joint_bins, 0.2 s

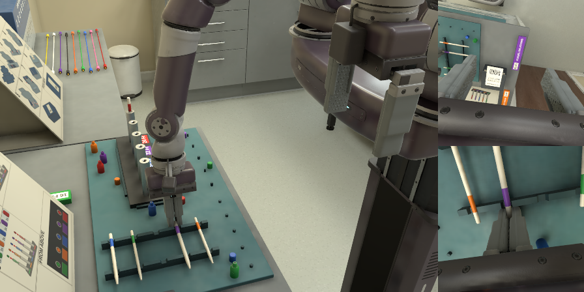R joints -17 58 34 73 40 15 68, 437 -34 28, 0 17 -98, 100 0 0, 6. L joints 22 -10 6 134 0 50 -22, 269 276 406, 0 1 -100, 0 100 1, 94. Torso joints 917. Base. Camera 556 636 644, -26 -80 -54, -95 30 1

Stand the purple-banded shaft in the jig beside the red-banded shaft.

126 119 115 148 103 129 147 0 128 128 128 128 128 128 128 255 128 128 128 128
